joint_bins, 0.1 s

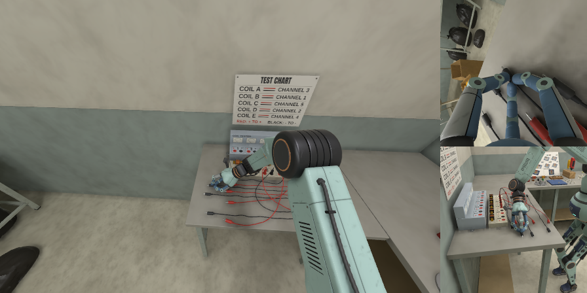R joints -10 46 95 66 45 48, 513 267 16, 2 67 -74, -3 -74 -67, 7, tips 0 -17 147, 9 1 143, -9 1 143. Torso joints 282. Base. Camera 56 215 691, 75 5 -66, 6 -100 0

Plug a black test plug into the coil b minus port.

128 128 128 128 128 128 10 128 128 128 128 128 128 128 128 128 128 128 128 128
